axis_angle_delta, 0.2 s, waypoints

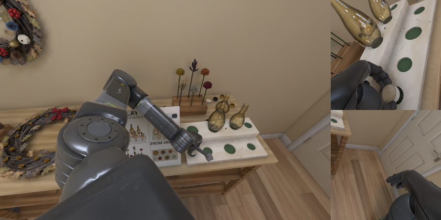R 301 -440 1084, 0 0 -100, 98 20 0, 96, tips 15 -12 123, 21 106 124, 4 106 125, -13 107 122, -28 104 102. L 352 247 859, 0 0 -100, -97 -24 0, 34, tips 15 -20 124, 24 -68 126, 7 -69 126, -10 -41 64, -22 -39 58. Base. Head 53 46. Camera 39 63 1481, 42 56 -72, 79 -61 0

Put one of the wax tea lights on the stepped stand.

right position: 0.0 0.0 0.0; thumb: 0.0 0.0 0.0; index: 0.0 0.0 0.0; ring: 0.0 0.0 0.0; little: 0.0 0.0 0.0
left position: 0.0 -0.1 -0.6; rotation: -0.10 -0.99 0.13 0.2; gripper: 1.8; thumb: 0.0 -0.3 0.0; index: 0.0 0.2 0.0; middle: 0.0 0.2 -0.1; ring: 0.0 0.0 0.0; little: 0.0 0.0 -0.1
base: 0.0 0.0 0.0
